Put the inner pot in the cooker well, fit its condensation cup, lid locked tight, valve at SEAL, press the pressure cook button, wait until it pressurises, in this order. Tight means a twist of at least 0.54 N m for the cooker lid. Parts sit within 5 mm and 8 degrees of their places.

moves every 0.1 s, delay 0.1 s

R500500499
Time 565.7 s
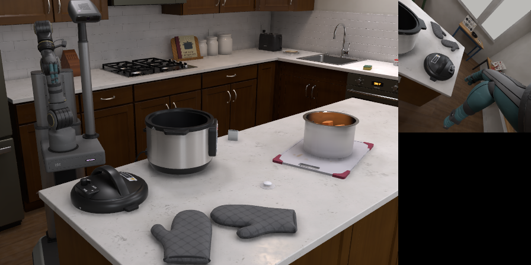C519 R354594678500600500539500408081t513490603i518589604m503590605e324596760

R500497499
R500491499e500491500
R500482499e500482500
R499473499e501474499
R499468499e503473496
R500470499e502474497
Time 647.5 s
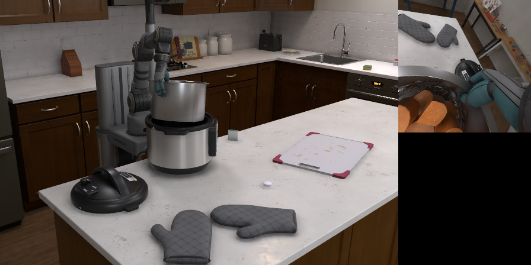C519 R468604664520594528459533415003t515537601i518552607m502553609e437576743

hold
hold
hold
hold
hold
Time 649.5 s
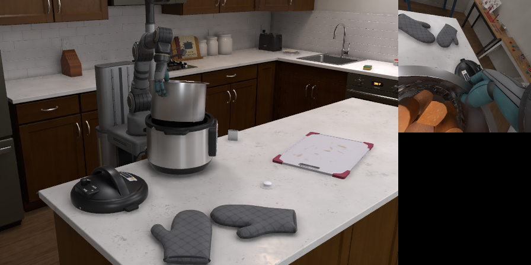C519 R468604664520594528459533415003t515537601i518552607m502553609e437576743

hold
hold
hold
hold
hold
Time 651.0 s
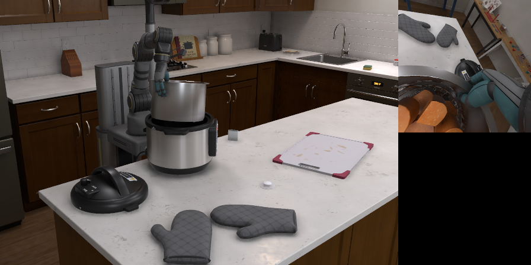C519 R468604664520594528459533415003t515537601i518552607m502553609e437576743

hold
hold
hold
hold
hold
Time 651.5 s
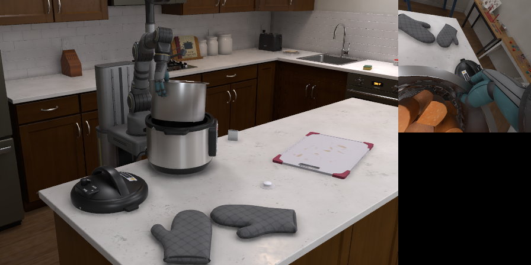C519 R468604664520594528459533415003t515537601i518552607m502553609e437576743

hold
hold
hold
hold
hold
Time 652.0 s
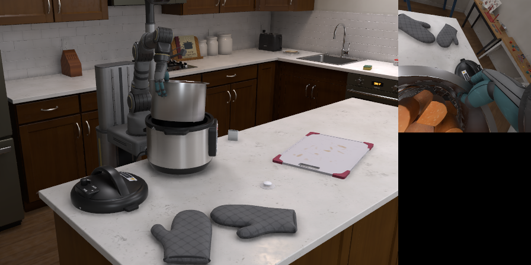C519 R468604664520594528459533415003t515537601i518552607m502553609e437576743

hold
hold
hold
hold
hold
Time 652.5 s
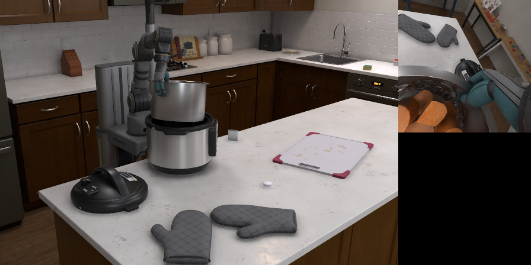C519 R468604664520594528459533415003t515537601i518552607m502553609e437576743

hold
hold
hold
hold
hold
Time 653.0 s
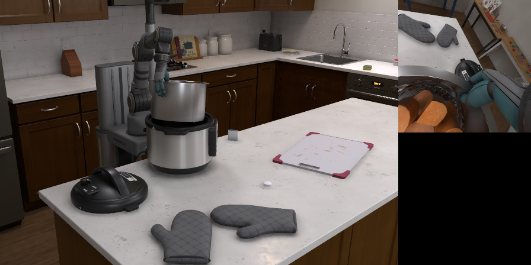C519 R468604664520594528459533415003t515537601i518552607m502553609e437576743

hold
hold
hold
hold
hold
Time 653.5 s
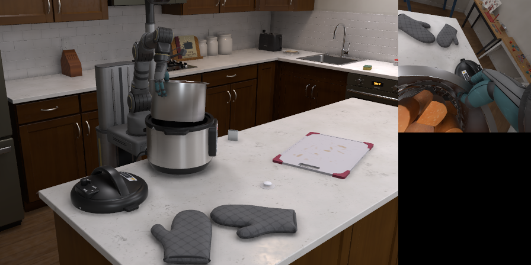C519 R468604664520594528459533415003t515537601i518552607m502553609e437576743

hold
hold
hold
hold
hold
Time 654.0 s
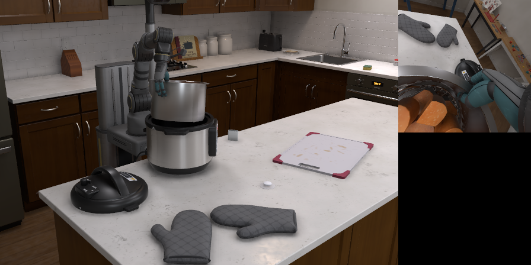C519 R468604664520594528459533415003t515537601i518552607m502553609e437576743

hold
hold
hold
hold
hold
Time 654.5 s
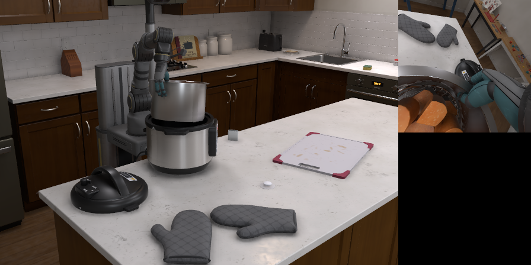C519 R468604664520594528459533415003t515537601i518552607m502553609e437576743

hold
hold
hold
hold
hold
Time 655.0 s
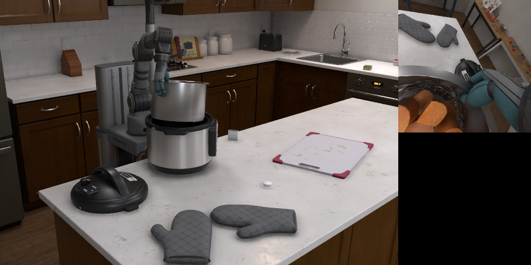C519 R468604664520594528459533415003t515537601i518552607m502553609e437576743

hold
hold
hold
hold
hold
